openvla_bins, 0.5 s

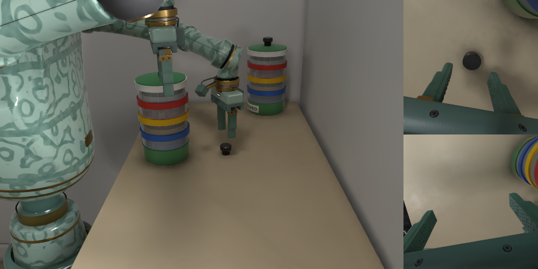R -77 -111 824, 4 92 40, -17 -38 91, 110. L 71 -14 1093, 3 91 40, -38 -36 85, 54. Base. Camera 1324, -4 -92 -40

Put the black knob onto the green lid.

128 128 128 128 128 128 254 128 137 133 128 128 128 124 128 128 128
